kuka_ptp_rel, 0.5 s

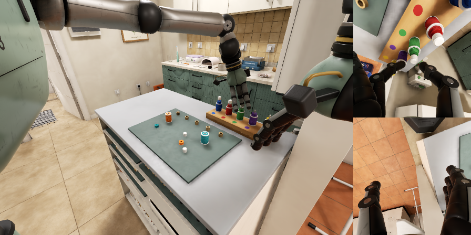R joints 122 40 -119 123 -71 16 80, 446 -191 244, 0 0 -100, 0 100 0, 126, tips 0 -75 145, 23 74 147, 0 74 147, -23 74 147. L joints 83 25 -91 48 -64 7 -21, 743 203 129, 23 -25 -94, 70 71 -2, 26, tips 0 23 145, 23 -102 130, 0 -21 146, -23 -102 130. Torso joints 864. Base. Camera 211 -253 422, 36 79 -49, 90 -44 -5

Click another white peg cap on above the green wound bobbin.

R: PTP_REL {A1 -0.03, A2 -0.03, A3 -0.02, A4 -0.10, A5 0.01, A6 0.01, A7 -0.07}
L: PTP_REL {A1 -0.46, A2 2.07, A3 1.60, A4 6.69, A5 -0.55, A6 -3.04, A7 3.70}
L: GRIP(26.4)
L: SET_ring({ring_x 0.0, ring_y -0.6, ring_z -1.2})
